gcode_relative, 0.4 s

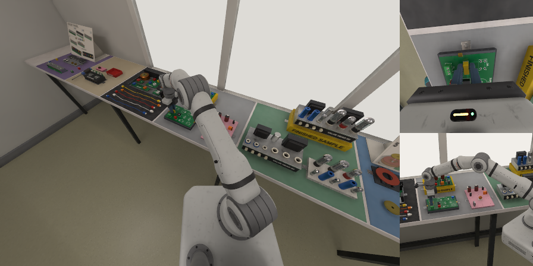R 680 336 42, 0 0 -100, 87 -49 0, 16. Base. Head 0 53. Camera -2 150 683, 60 0 -80, 0 -100 0

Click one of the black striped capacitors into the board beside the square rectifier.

G91 G1 X-5.1 Y-13.8 Z35.4
